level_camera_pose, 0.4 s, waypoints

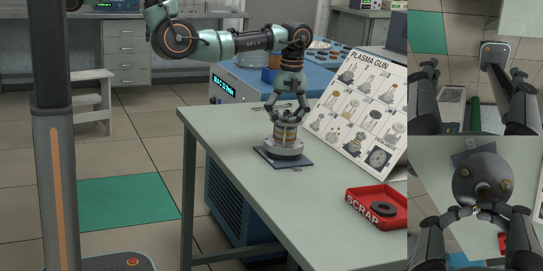R 242 433 1209, 0 100 0, 99 0 12, 4, tips 0 -12 129, 12 9 130, -12 9 131. L -162 329 1729, 0 100 0, 33 0 -94, 126, tips 0 75 145, 12 -74 147, -12 -74 147. Base. Camera 554, 2 37 93, 100 -4 0
R561608552500600500599500512004t500500500i500500500m500500500 L460582682500600500533500406126t500500500i500500500m500500500 B500500500

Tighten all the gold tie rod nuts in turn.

R561609552500600500599500512000t500507495i500494497m500494497
